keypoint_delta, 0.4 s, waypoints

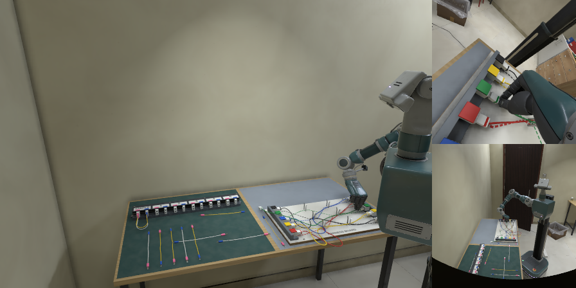R 686 707 1184, -2 100 0, 22 0 -98, 0, tips 12 45 124, 16 53 126, 6 44 64, -10 42 57, -22 41 52. Base. Camera 745, -1 29 96, 100 2 0

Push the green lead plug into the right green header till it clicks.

R512500503503501499503501499t507529487i507468483m500501499r499501499l500501499 B500500500
